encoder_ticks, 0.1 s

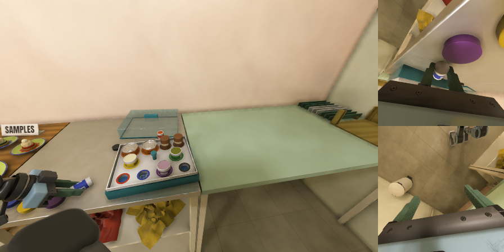R joints 37 126 25 113 136 -100 33, 340 -369 337, 0 0 -100, 0 100 0, 110. L joints 126 141 -108 131 97 -46 -32, 260 526 19, 62 -16 -77, 24 97 0, 31. Torso joints 351. Base. Head 30 32. Camera 211 44 454, 74 42 -53, 49 -87 0
2473,3479,2328,3331,3593,908,2425,110,3484,3648,816,3534,3155,1528,1684,31,351,0,0,2048,2384,2415

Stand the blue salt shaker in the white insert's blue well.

2473,3479,2327,3331,3593,908,2424,110,3479,3649,831,3539,3160,1522,1691,28,351,0,0,2048,2384,2414
